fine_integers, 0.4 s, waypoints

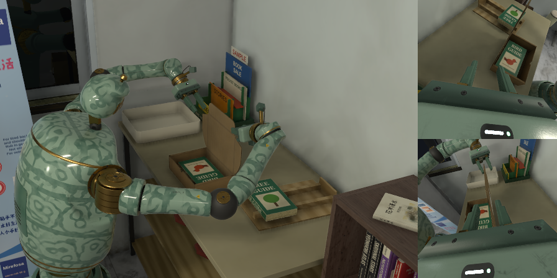R 640 -75 1061, 0 94 -33, 100 1 2, 35. L 648 273 1001, 27 -73 -62, -94 -34 -1, 44. Base. Camera -211 -1496 1877, 41 79 -46, 89 -45 2
63952,-7494,106099,-14414,-14701,-10450,3506,64821,27255,100103,20116,-14143,9772,4387,0,0,0

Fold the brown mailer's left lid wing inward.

64042,-6415,105586,-14420,-14696,-10448,3507,65943,26876,99991,20119,-14143,9773,4387,-19,10,5
